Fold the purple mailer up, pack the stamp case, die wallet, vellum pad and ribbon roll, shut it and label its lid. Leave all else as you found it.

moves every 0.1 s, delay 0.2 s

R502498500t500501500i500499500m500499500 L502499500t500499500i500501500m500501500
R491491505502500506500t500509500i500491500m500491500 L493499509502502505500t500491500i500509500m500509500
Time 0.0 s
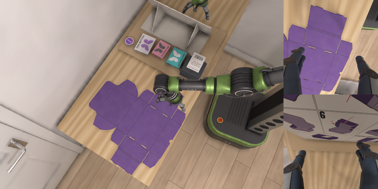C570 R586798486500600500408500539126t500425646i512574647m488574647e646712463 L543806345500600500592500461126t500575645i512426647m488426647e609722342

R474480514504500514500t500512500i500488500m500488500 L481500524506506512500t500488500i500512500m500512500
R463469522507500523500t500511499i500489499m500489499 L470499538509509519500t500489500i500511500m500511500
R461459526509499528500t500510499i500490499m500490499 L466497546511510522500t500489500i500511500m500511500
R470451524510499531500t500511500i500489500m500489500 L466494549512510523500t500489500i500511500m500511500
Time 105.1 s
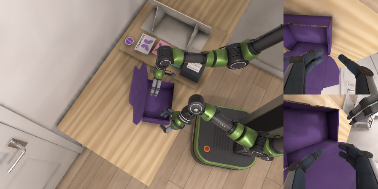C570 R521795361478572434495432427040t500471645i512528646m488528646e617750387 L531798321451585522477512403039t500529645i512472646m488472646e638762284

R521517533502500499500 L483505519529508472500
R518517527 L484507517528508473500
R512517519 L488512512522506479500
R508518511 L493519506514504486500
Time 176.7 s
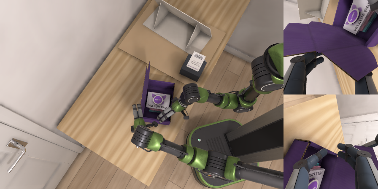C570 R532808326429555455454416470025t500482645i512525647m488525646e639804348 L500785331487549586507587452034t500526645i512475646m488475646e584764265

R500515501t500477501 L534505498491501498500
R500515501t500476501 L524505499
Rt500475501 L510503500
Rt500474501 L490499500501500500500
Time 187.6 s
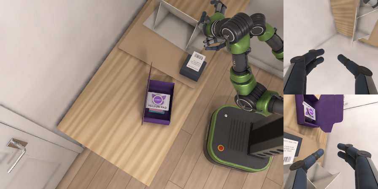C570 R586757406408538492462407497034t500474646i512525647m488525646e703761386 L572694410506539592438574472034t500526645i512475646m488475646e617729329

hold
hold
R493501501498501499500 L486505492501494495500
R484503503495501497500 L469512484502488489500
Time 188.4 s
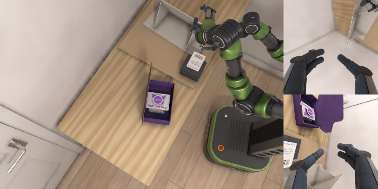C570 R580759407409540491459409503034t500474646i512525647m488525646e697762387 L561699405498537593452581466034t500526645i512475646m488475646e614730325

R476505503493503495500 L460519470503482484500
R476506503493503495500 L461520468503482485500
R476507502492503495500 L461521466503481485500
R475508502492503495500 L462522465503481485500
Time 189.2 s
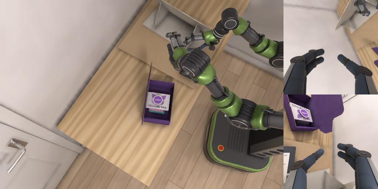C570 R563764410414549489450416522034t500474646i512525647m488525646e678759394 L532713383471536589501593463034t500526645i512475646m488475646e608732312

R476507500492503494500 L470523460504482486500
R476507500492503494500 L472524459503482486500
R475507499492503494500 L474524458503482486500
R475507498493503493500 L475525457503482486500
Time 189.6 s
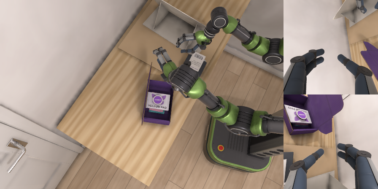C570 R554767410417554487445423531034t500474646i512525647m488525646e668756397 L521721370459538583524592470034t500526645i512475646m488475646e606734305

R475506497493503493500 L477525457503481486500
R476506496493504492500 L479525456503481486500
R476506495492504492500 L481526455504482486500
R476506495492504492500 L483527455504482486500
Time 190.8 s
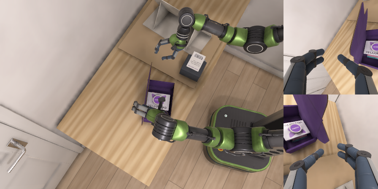C570 R528774404433571481432451555034t500474646i512525647m488525646e639739403 L503752324438558554574566514034t500526645i512475646m488475646e605737286

R483502488495503494500 L511550486501483477500
R484502488495503494500 L513548489501483478500
R489501492 L511534493500488484500
hold
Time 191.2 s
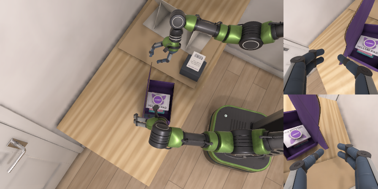C570 R522776400438575479431460560034t500474646i512525647m488525646e630731403 L505769318445571543583545532034t500526645i512475646m488475646e606738284

hold
hold
R502499500500500500500
R502499500
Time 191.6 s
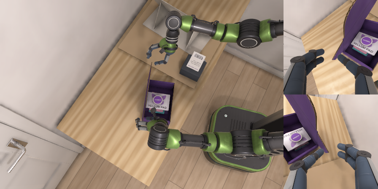C570 R519776398439577478431463562034t500474646i512525647m488525646e626726403 L507776316449577539585536538034t500526645i512475646m488475646e606738284

hold
hold
R502498501 L502499502
R502498502
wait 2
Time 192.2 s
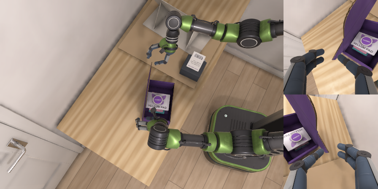C570 R519776398440577478431463562034t500474646i512525647m488525646e626726403 L507776316449577539585536538034t500526645i512475646m488475646e606738284

hold
hold
R501507493500500502500t500506500i500495500m500496500 L502507503501500502500t500496500i500504500m500504500
R501514488501500504500 L503515507501500504500
R500519484t500506500i500495500m500496500 L504520511501500504500t500496500i500504500m500504500
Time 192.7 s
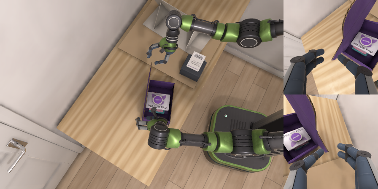C570 R520776399440577478431463562034t500474646i512525647m488525646e626726403 L507776317449577539585536538034t500526645i512475646m488475646e606738284

R499519485t500506500i500495500m500496500 L503519512t500496500i500504500m500504500
R498519486500500501500t500506500i500495500m500496500 L502519512t500496500i500504500m500504500
R497518488t500506500i500495500m500496500 L501517512500500501500t500496500i500504500m500504500
R498512492t500506500i500495500m500496500 L501511508t500496500i500504500m500504500
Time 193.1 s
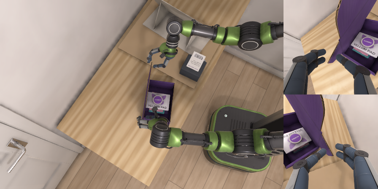C570 R519781394437575479432461562022t500481646i512519647m488520646e628729401 L507781319447575540584539539025t500521645i512480646m488480646e609740285

Rt500506500i500495500m500495500 L501505504t500496500i500504500m500504500
Rt500506500i500495500m500495500 Lt500496500i500504500m500504500
R503499499499501499500t500506500i500495500m500500501 L502499501500499499500t500496500i500504500m500504500
R504501498497506493500t500500499i500495500m500501500 L504501501500494492500t500496500i500504500m500499500
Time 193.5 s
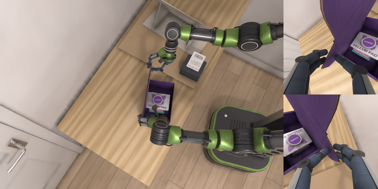C570 R518786391437575479432460562009t500488646i512514647m488516647e626727399 L507786322446574540583540539015t500517645i512485646m488484646e609740286

R506503497494513486500i500495500m500500499 L506503502501487485500t500496500i500504500m500499500
R509503494492520485500t500501499i500497500m500497499 L510504504503481483500t500496500i500504500
R512503492491524487500t500509497i500496498m500493498 L514503505505476485500t500496500i500505500
R515503490490527491500t500514494i500493496m500488496 L517502506506473488500t500501500i500505500
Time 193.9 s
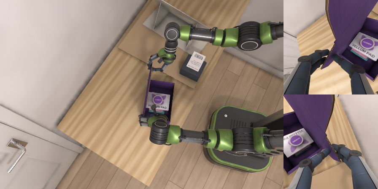C570 R519787391441578480434467567005t500490645i512508647m488517647e625726399 L508787323449578537583533544008t500512645i512489646m488484647e608739286

R514501489490528494500t500516493i500490495m500483494 L517501507507472491500t500501500i500500499
R511501488490529496500m500482493 L515501508508471493500t500495498i500503498m500509497
R508500488491529497500t500513494 L512500508508471494500t500488495i500507497m500514495
R507500488491530498500 L510500509508471495500t500485493i500510496m500518493
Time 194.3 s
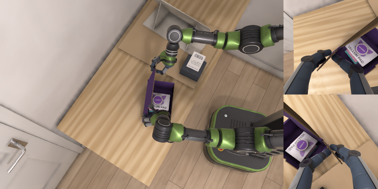C570 R522788388447584488454483587000t500494644i512506646m488518647e630732397 L512788324453584527570517569006t500511645i512494646m488480648e613743287

R506500488491530499500i500490495 L508500510508470496500t500488494i500509496m500518493
R505500488492530500500 L508500511508470497500i500510495
R504500488493530500500i500488494m500486495 L508500512507470498500i500511495
R503501488493530500500 L507501513506470498500t500491496m500514495
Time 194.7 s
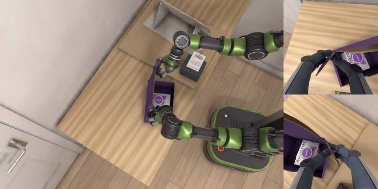C570 R525789385447585498486493599000t500495644i512507646m488515647e638740394 L515789326450585518543507590000t500505643i512494645m488483647e621748288

R504502488494528502500 L508502513506472500500i500512494
R510507490495518511500i500486493m500489496 L513507508508482508500
R518513492497506520500 L520512503510494518500
R524518496498496526500 L525518499510504524500i500515493m500511496
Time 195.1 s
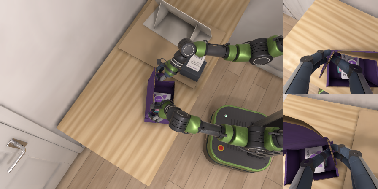C570 R526789381449585510521501598000t500495644i512508646m488513646e644745389 L518789329448585506510499600000t500505643i512493646m488485646e629752290

R525521497500491528500i500484493m500492497 L525522497509509527500
R523524499501490529500 L522525496508510528500
R521527499503490529500 L520529496507510529500
R519529499504491530500 L517532495506509529500m500507498
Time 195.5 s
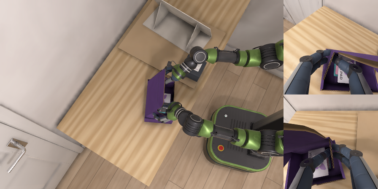C570 R532793379429570508522511597000t500496644i512510646m488511646e661754389 L524792329430570514509489599000t500505643i512493645m488487645e646758286

R516527499505492529500 L514531495504508528500t500490495i500514494m500505498
R510519500504495521500 L509523496503505520500
R505509500i500482492 L505514497501502511500
hold
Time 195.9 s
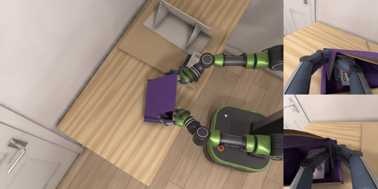C570 R538801379409542501507513599000t500495644i512510646m488511646e673758389 L530800329413542527524487596000t500506644i512493645m488489645e657761283

Li500515493m500503499
hold
hold
Rt500506498i500492497m500496499
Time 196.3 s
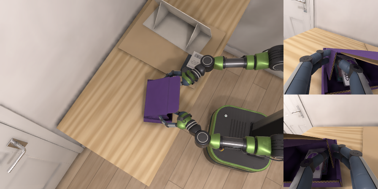C570 R539804379406533500504512599000t500495644i512509646m488512646e674758389 L531802328410533529526488596000t500507644i512493645m488490645e658761282

Rt500501500i500499500m500499500
Rt500499500i500501500m500501500
Rt500497500i500502500m500503500
Rt500496499i500503499m500503499
Rt500489500i500507500m500507500
Rt500485501i500514500m500512500
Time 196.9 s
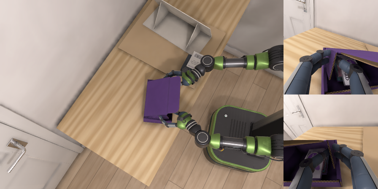C570 R539804379406533500504512599003t500493645i512512646m488515647e674758389 L531803328410533529526488596000t500507644i512493645m488490645e658761282

Ri500511500m500509500 Lt500488494i500515493m500502500
Rt500492500i500505500m500503500
Rm500499500
hold
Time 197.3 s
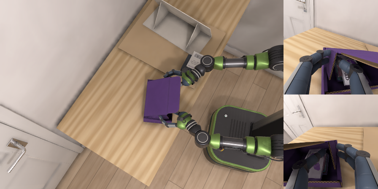C570 R539803379406533500504511599029t500478646i512523646m488525646e674758389 L531803328410533529526488596000t500507644i512493645m488490645e658761282

hold
R505498500
R512495502
R520493504
R523492505
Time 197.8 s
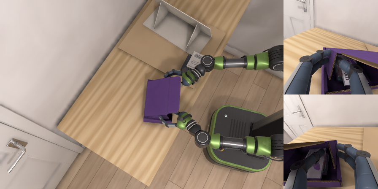C570 R540803379406533500504511599030t500476645i512523646m488523646e674758389 L531803328410533529526488596000t500507644i512493645m488490645e658761282

R524492505
R524491505 Li500516492
R529487498502497502500
R537478486506493504500
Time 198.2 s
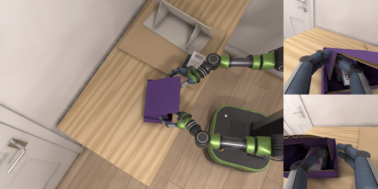C570 R547801381406533500504511599030t500476645i512523646m488523646e682760389 L531803328410533529526488596000t500507644i512493645m488490645e658761282

R544469476511489506500
R546461471516486507500
R542457470520483509500
R536455471523480510500
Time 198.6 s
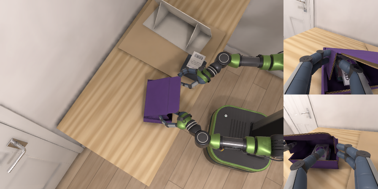C570 R560793376405529494495503600030t500476645i512523646m488523646e695761388 L531803328410533529526488596000t500507644i512493645m488490645e658761282

R528458474526478511500
R519463478528478511500 Lm500501500
R509470482528477511500
R501477486529477510500
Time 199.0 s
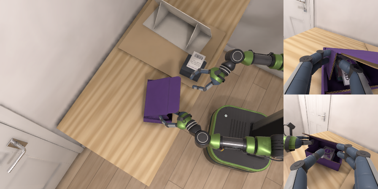C570 R572778366405522479474474593030t500476645i512523646m488523646e706761387 L531803328410533529526488596000t500507644i512493645m488490645e658761282

R493484490529476508500
R486490493529476507500
R480495496529475505500
R474500499529474504500
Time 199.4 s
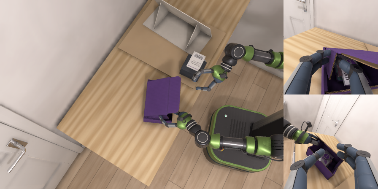C570 R572770361410521461456442568030t500476645i512523646m488523646e701761387 L531803328410533529526488596000t500507644i512493645m488489646e658761282

R470510497528474502500
R467522491526475501500
R472525488521480500500
R483517490513488499500
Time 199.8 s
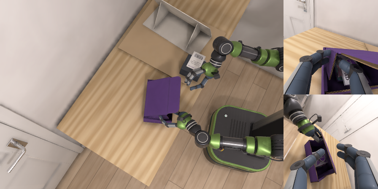C570 R563772359424533444445422530030t500476645i512523646m488523646e682760389 L531803328410533529526488596000t500507644i512493645m488489646e658761282

hold
hold
hold
hold
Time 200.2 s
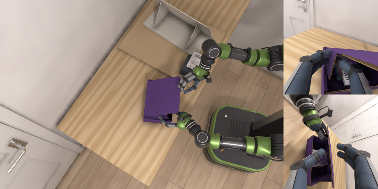C570 R557778356432542439441419510030t500476645i512523646m488523646e670757388 L531803328410533529526488596000t500507644i512493645m488489646e659761282

R498508496500499504500t500503500i500497500m500496500 Li500517491m500501500
R495516491500498506500t500504500i500496500
R490519487500498506500t500504500i500496500m500495500
R486516484t500504500i500496500m500495500
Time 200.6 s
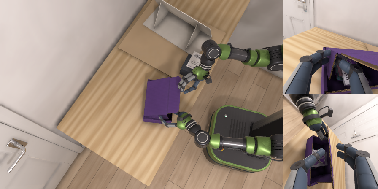C570 R557779355432541439443418509027t500477645i512522646m488522646e670757388 L531803328410533529526488596000t500507644i512493645m488489646e658761282

R483513483t500504500i500496500m500495500
R483511483t500504500i500496500m500495500
R488507488t500504500i500496500m500495500
Rt500504500i500496500m500495500
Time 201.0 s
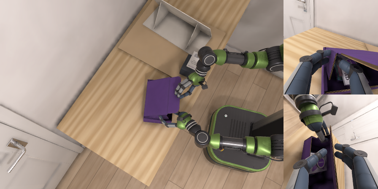C570 R552785350431538438446416508017t500482645i512517646m488516646e668757387 L531803328410533529526488596000t500507644i512494644m488489646e658761282

Rt500504500i500496500m500495500
Rt500504500i500496500m500501500
Rt500504500i500496500m500501500
R501500500501499502500t500504500i500495500
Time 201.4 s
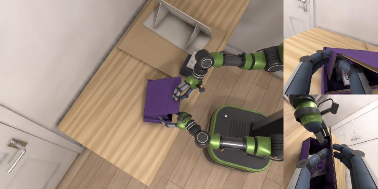C570 R550786348431538438446416508008t500487645i512513646m488511647e665755386 L531803328410533529526488596000t500507644i512494644m488489646e658761282

R501501500504497507500t500504500i500501500
R501503500508495513500t500504500
R502504500510493518500t500502499i500497499m500497499
R502504500511493520500t500510494i500487496m500489496
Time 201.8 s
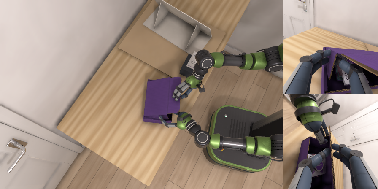C570 R549786348431536438450414505003t500492645i512511647m488513647e665756386 L531803328410533529526488596000t500507644i512494644m488489646e658761282

R502505500512493520500t500519488i500479491m500482492
R502506500512493520500t500523485i500476488m500482491
R501507501512494521500t500522486i500476488m500485492
R500508501511495520500i500475488
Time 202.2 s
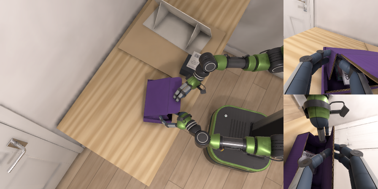C570 R550788348429528436471405490000t500495643i512512647m488507645e670757386 L531803328410533529526488596000t500507644i512494644m488489646e658761282

R500506501508497514500i500473487m500486493
L500500500
hold
R500500500502500501500
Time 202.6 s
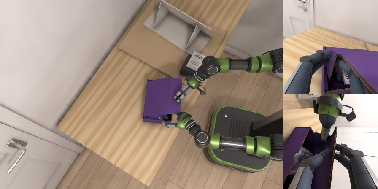C570 R550790348428521434491403479000t500495643i512513647m488506644e675759386 L531803328410533529526488596000t500507644i512494644m488489646e658761282

hold
hold
hold
Rt500521487i500472486m500488494 Lt500494497i500509496m500501500
Lt500499500i500501500m500501500
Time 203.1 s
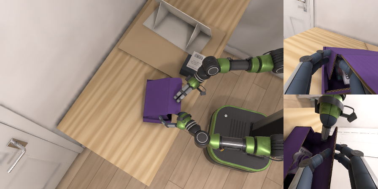C570 R550790348427520434493403478000t500495643i512513647m488505644e675759386 L531803328410533529526489596000t500508644i512493644m488489646e658761282

Lt500501500i500499500m500498500
Lt500502500i500497500m500497500
Lt500503500i500497500m500495500
Lt500507500i500494500m500495500
Li500494501m500497500
Lt500505500i500495501
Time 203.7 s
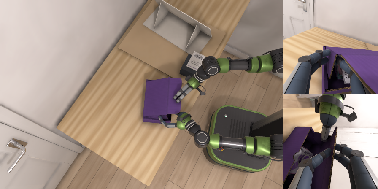C570 R550790348427521434492403478000t500494643i512513647m488505644e675759386 L531804328410533529527489596005t500510645i512491645m488487646e658761282

Ri500471485 Li500497501
Lt500502501i500498501
L506497498
L516494495
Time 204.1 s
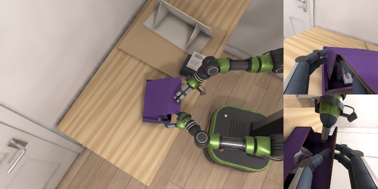C570 R550790348427521434492403478000t500494643i512513647m488505644e675759386 L531804328410533529527489596016t500517645i512485646m488484646e658761282

L524491491
L529489489
L526490482
Rt500521488m500489495 L519493472500501500500i500499500
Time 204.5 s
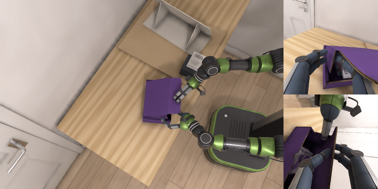C570 R550790348427521434492403478000t500494643i512513647m488505644e675759386 L536802326410533529527489596017t500518646i512484646m488484646e663761282

L508500469501505495500
L497511475502512486500
L490520486503516479500
L486525496503517476500
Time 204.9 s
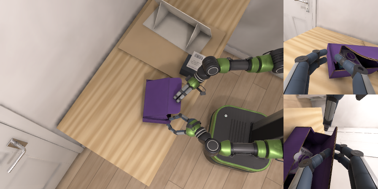C570 R550790348427521434492403478000t500494644i512513647m488505644e675759386 L542800318412536532529487595018t500518646i512483646m488484646e670762281

L486523505502514481500
L488518512501509488500
L491515514
Ri500471484 L495514511
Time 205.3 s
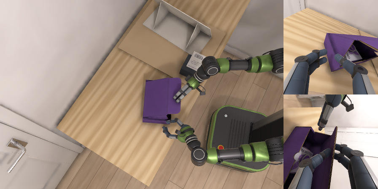C570 R549790348427521435492403478000t500494644i512513647m488505644e675759386 L537809317430553548542476587018t500518646i512483646m488484646e654760280

L498515506
L500516503
R500501500503499505500 L501515501
R497505500508497513500 L501515501
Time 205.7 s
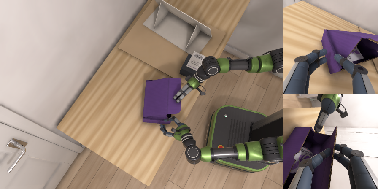C570 R550790348427521435492403478000t500494644i512513647m488505644e675759386 L535813320433554550543474586018t500518645i512483646m488484646e647759280

R495509501511496520500m500491496 L501515501498499499500
R493514501513496524500
R491517501513497525500i500469483 Lt500498500
R490519501513498525500
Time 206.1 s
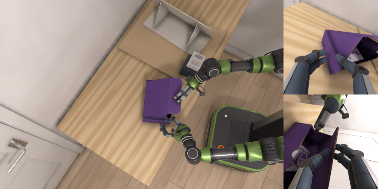C570 R550791348427515434507405471000t500494644i512514647m488504644e676759386 L535813320432553551543473586019t500519645i512483646m488484646e645758280

R488519501511499523500
R487518500508500522500 L502514502
R488515501506500517500 Lt500497501
R491511501504501510500 Lt500497501
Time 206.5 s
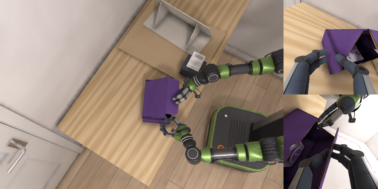C570 R547796348426502433534415460000t500494644i512512646m488506645e677759386 L535813320432552551543473586019t500520645i512483646m488484646e645758280

Ri500472485m500487495 Lt500497501
hold
hold
Lt500497500
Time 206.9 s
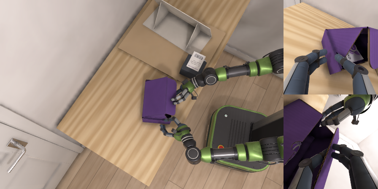C570 R545799348426495433544421458000t500493644i512511646m488507645e675759385 L535813320432552551543473586018t500519646i512483646m488484646e645759280

hold
Lt500496500
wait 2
R494493500499499491500t500512494i500485493m500493497
R493484501496499482500t500500499i500499500m500499500
R491477502494500476500t500499500i500502500m500502500
R492476502492502474500t500498500i500503500m500503500
